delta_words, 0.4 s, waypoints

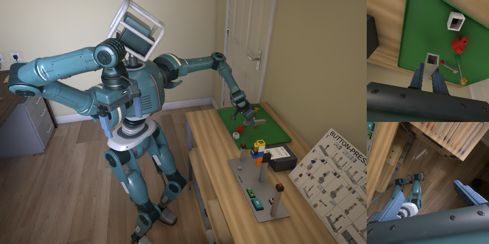R -188 400 602, 0 100 0, -57 0 -82, 110. L 352 792 1162, 45 87 19, -38 0 93, 19. Base. Camera 916, -2 56 83, 100 4 0

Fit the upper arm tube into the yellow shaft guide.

R right 0 L left 16 up 101 near 50 tipnear 9 ccw 17 tipleft 15 close 19 B500500500
